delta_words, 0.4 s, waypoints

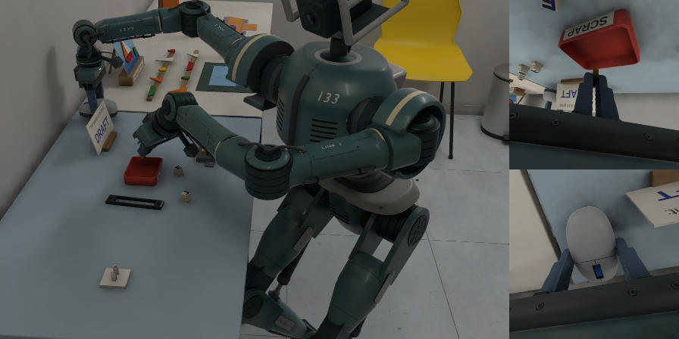R -429 755 1591, 6 100 -1, -4 -1 -100, 57. L -246 730 1289, -48 77 43, -67 -1 -74, 6. Base. Camera 1585, 1 52 86, 100 -3 0

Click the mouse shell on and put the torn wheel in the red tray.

R down 8 near 1 tipaway 0 close 10 L right 0 close 6 B500500500
